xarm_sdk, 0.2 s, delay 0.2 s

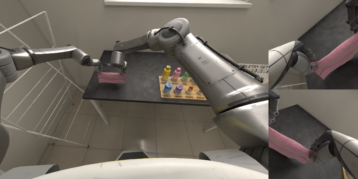R 734 57 131, -2 0 -100, 98 -19 -2, 3, tips 18 44 133, 24 64 135, 7 64 134, -11 60 132. L 766 242 130, -2 1 -100, -98 19 2, 3, tips 18 -44 133, 25 -62 135, 6 -64 135, -11 -58 132. Base. Head -4 52. Camera 133 -2 690, 61 -4 -79, -7 -100 0
right.set_servo_cartesian([733.5, 56.5, 131.4, -179.1, -0.1, 79.1])
right.set_gripper_position(26)
right.move_thumb(17.7, 44.2, 132.5)
right.move_index(24.0, 63.5, 135.0)
right.move_middle(6.5, 63.7, 134.4)
right.move_ring(-11.3, 59.9, 131.7)
left.set_servo_cartesian([766.4, 242.1, 129.6, 178.7, 0.1, -100.7])
left.set_gripper_position(21)
left.move_thumb(17.6, -44.2, 132.8)
left.move_index(24.8, -61.9, 135.2)
left.move_middle(6.1, -64.0, 134.8)
left.move_ring(-11.2, -58.3, 131.6)
base.move(0.0, 0.0, 0.0)
head.move(-4.0, 52.0)

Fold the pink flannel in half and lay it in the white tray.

right.set_servo_cartesian([736.9, 4.5, 151.9, -176.7, -0.1, 81.9])
right.set_gripper_position(0)
right.move_thumb(18.6, 57.1, 127.4)
right.move_index(23.0, 54.4, 131.9)
right.move_middle(6.2, 60.4, 133.4)
right.move_ring(-11.3, 60.6, 131.7)
left.set_servo_cartesian([759.9, 191.5, 149.7, 176.7, 0.1, -97.9])
left.set_gripper_position(0)
left.move_thumb(18.6, -58.0, 127.9)
left.move_index(23.5, -52.2, 131.0)
left.move_middle(6.0, -58.4, 132.8)
left.move_ring(-11.2, -57.8, 131.6)
base.move(-0.1, 0.1, 0.0)
